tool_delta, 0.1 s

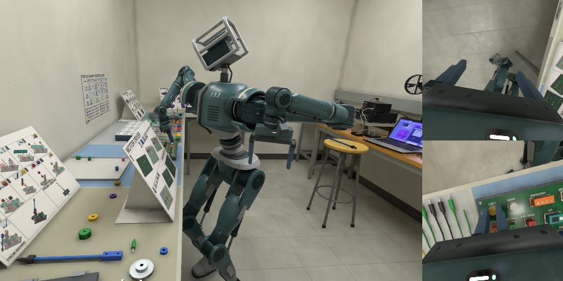R -237 451 1448, 34 94 3, 10 -1 -99, 14. L 201 276 694, -1 100 0, -97 -1 23, 110. Base. Camera 500, 1 29 96, 100 -5 0

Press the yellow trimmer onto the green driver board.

R499500503500500500493 L500500500 B500500500
